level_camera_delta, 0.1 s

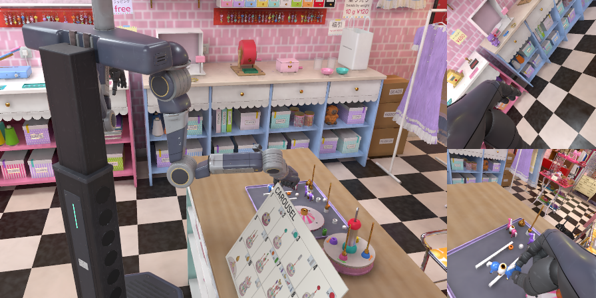R 232 770 1248, -12 95 29, 80 -9 60, 0, tips 15 36 124, 17 55 126, 6 45 63, -10 43 56, -22 41 51. L -469 569 1752, 0 100 -1, -16 -1 -99, 96, tips 15 12 123, 21 -106 124, 4 -106 125, -13 -107 122, -28 -104 102. Base. Camera 858, 1 44 90, 100 -3 0

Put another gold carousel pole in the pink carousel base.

R498501495498482501501t502510496i501490496m500500500r500501500l501499500 L500500500 B500500500
